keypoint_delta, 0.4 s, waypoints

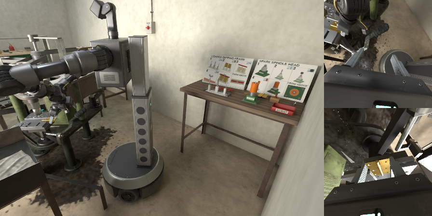R -882 678 1153, -47 88 -5, 11 0 -99, 62. L -655 506 1037, -13 74 66, 98 0 20, 78. Base. Camera 1330, 0 44 90, 100 0 0

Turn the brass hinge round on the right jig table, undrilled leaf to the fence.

R500500500500500495499500505 L500500500 B500500500
